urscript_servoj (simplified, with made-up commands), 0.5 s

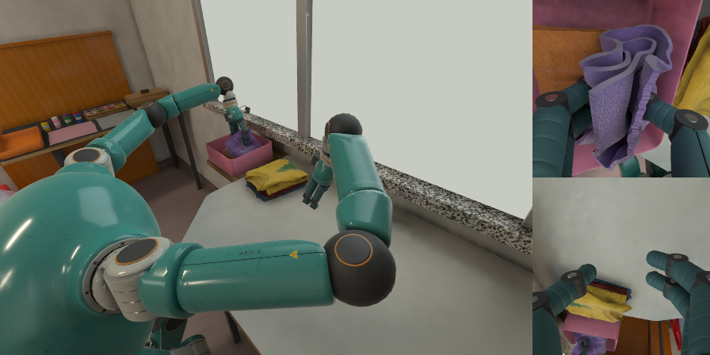R joints 120 81 -68 98 -69 82 37, 563 -203 135, 10 32 -94, -98 -15 -15, 49, tips 0 -34 145, 12 32 147, -12 33 147. L joints 116 69 -67 58 -69 93 -72, 654 295 96, 0 -35 -94, 0 -94 35, 7, tips 0 12 144, 12 -12 146, -12 -12 146. Torso joints 274. Base. Camera 105 -582 598, 49 66 -56, 77 -64 -8
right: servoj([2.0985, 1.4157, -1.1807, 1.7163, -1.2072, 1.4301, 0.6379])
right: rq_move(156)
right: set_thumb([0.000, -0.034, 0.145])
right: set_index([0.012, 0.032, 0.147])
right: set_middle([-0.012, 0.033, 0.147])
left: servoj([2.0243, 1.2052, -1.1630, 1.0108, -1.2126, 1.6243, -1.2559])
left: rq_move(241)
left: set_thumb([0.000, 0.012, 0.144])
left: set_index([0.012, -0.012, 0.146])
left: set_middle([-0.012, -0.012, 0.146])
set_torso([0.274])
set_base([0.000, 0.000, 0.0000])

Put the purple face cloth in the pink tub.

right: rq_move(155)
left: servoj([1.9482, 1.2211, -1.1183, 0.9258, -1.1260, 1.6134, -1.3730])
left: rq_move(255)
left: set_thumb([0.000, 0.003, 0.140])
left: set_index([0.012, -0.004, 0.143])
left: set_middle([-0.012, -0.004, 0.143])
